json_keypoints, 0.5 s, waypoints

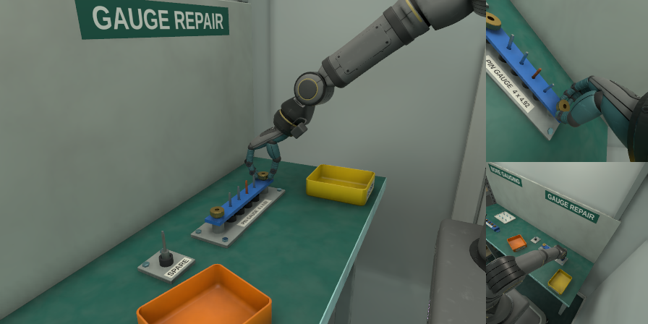R 524 -75 852, -1 -2 -100, 99 12 -1, 19, tips 12 25 104, 20 56 105, 5 56 104. Base. Camera 199 552 1142, 48 -80 -35, -86 -51 -3
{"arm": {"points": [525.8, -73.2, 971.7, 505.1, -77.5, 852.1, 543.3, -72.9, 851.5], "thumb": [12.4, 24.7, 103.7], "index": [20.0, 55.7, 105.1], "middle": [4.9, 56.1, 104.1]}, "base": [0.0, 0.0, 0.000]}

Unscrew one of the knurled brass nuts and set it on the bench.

{"arm": {"points": [524.3, -75.8, 974.7, 521.1, -86.3, 854.7, 528.5, -65.1, 854.8], "thumb": [16.0, 52.7, 91.7], "index": [17.7, 38.6, 100.0], "middle": [4.9, 41.5, 98.9]}, "base": [-0.1, 0.1, 0.000]}
